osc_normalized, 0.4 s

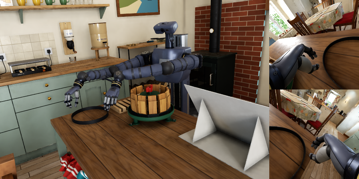R 823 -295 58, 21 19 -96, 98 -6 21, 24, tips 15 28 124, 23 66 125, 7 67 125, -10 40 66, -21 39 60. L 750 -30 70, 25 -7 -96, -86 -47 -19, 24, tips 15 -27 125, 24 -67 125, 7 -67 125, -10 -40 66, -22 -39 59. Base. Camera 1549 895 560, -72 -63 -30, -64 77 -7

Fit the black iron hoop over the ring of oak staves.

[0.003, 0.000, -0.009, 0.000, 0.000, 0.000, 0.50, 0.000, 0.000, 0.000, 0.000, 0.000, 0.000, 0.000, 0.000, 0.000, 0.000, 0.000, 0.000, 0.000, 0.000, 0.000, 0.084, 0.032, -0.084, -0.008, -0.011, -0.046, 0.49, 0.000, 0.000, 0.000, 0.000, 0.000, 0.000, 0.000, 0.000, 0.000, 0.000, 0.000, 0.000, 0.000, 0.000, 0.000, 0.000, 0.000, 0.000]
